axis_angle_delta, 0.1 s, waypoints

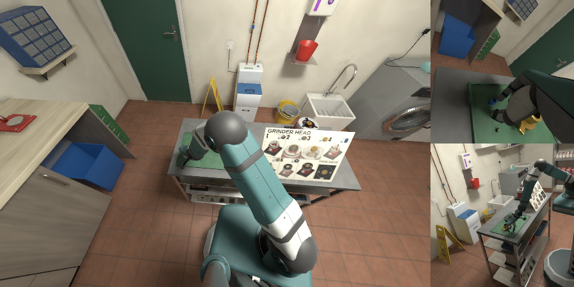R 376 480 26, 3 5 -100, 57 82 6, 12, tips 15 27 124, 15 66 126, 6 44 74. Base. Camera 9 193 796, 55 15 -82, 27 -96 0

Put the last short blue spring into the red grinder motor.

position: -0.4 0.4 0.1; rotation: -0.80 0.42 0.43 1.4; thumb: 0.0 0.1 0.0; index: -0.1 0.1 0.0; middle: 0.0 0.0 0.0
base: 0.0 0.0 0.0
